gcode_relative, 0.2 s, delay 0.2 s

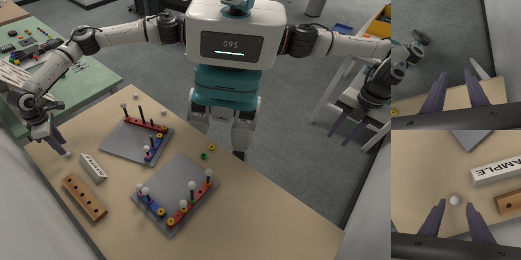R 444 -613 73, -1 1 -100, 84 54 0, 45. L 310 400 228, 0 0 -100, 60 80 0, 37. Base. Camera 837 20 804, -62 -13 -77, -20 98 0

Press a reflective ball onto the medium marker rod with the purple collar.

T1 G91 G1 X-0.1 Y-0.3 Z-3.2
